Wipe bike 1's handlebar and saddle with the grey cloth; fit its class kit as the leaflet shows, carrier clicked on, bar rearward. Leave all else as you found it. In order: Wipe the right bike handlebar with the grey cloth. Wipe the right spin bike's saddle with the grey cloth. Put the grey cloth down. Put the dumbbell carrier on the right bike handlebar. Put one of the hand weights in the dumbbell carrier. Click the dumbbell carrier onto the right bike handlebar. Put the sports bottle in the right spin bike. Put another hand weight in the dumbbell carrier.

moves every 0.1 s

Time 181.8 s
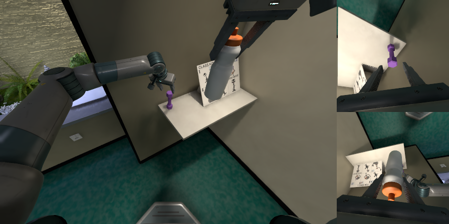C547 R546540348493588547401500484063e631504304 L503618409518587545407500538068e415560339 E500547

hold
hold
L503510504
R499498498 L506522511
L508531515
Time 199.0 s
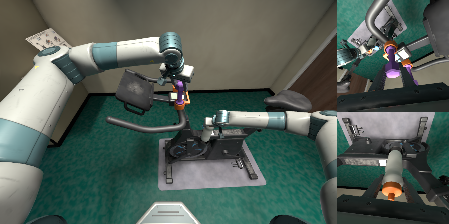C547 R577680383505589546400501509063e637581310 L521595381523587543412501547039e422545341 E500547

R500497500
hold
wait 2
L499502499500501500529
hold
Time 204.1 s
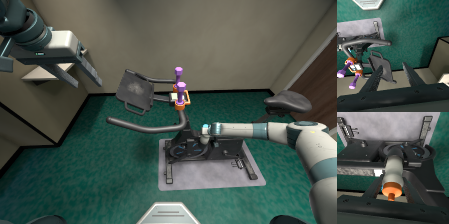C547 R577705384505589546400501509063e629596310 L436560340497591542400501492068e359527297 E500547

R500498499500500500532
hold
hold
hold
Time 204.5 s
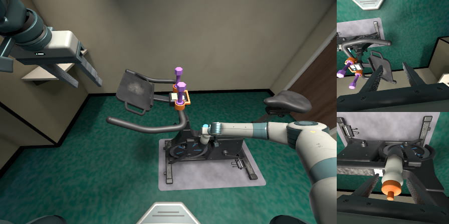C547 R577704384505589546400501509095e629595311 L436560341497591542400501492068e359527297 E500547

R500500498
R500492493
R500482486
R499471481
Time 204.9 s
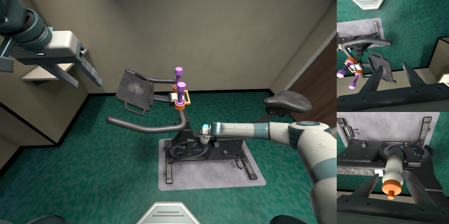C547 R577703382505589546400501509095e631594310 L436560341497591542400501492068e359527297 E500547

R499465478
R497457476500500501500e520478492
R498451474e522474491
R497446472e521473491
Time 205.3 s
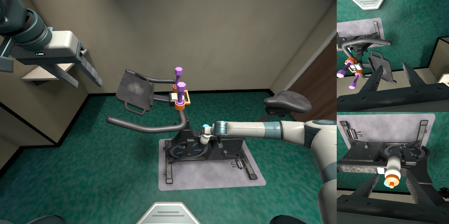C547 R577689375505589546400501509095e638588306 L436560341497591542400501492068e359527297 E500547

R497445470e520473490
R497444470e518474490
R497444470e518473490
R497444470
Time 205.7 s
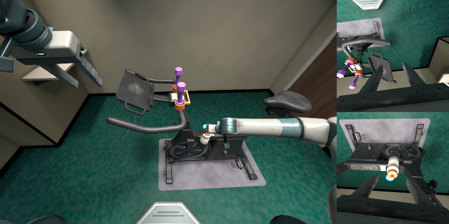C547 R576673367505588546400500509095e645579302 L436560341497591542400501492068e359527297 E500547

R497444470
R497444470
R497445471
R498460478e507481496
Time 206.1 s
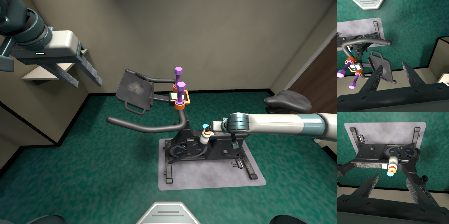C547 R575652356504588546400500509095e650571299 L436560341497591542400501492068e359527297 E500547

R499478487
R500492495
hold
hold
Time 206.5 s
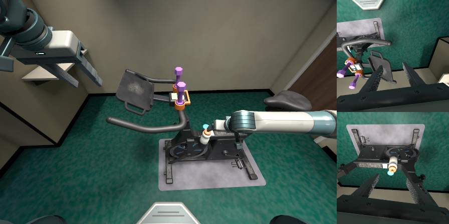C547 R574647353504589546400500509095e651568298 L436560341497591542400501492068e359527297 E500547

hold
hold
hold
hold
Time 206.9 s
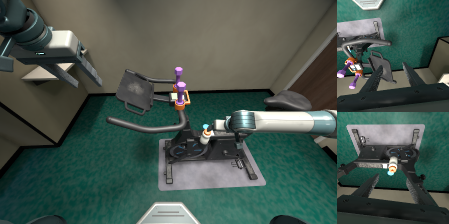C547 R574647353505589546400500509095e651568298 L436560341497591542400501492068e359527297 E500547

hold
hold
hold
hold
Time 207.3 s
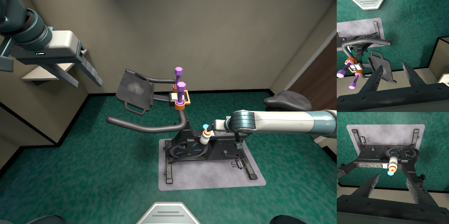C547 R574647353505589546400500509095e651568298 L436560341497591542400501492068e359527297 E500547

hold
hold
hold
hold
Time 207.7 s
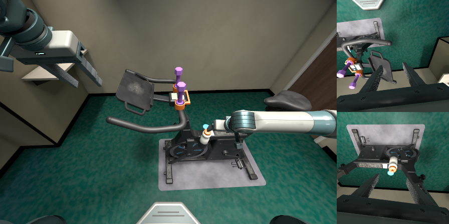C547 R574647353505589546400500509095e651568298 L436560341497591542400501492068e359527297 E500547

done
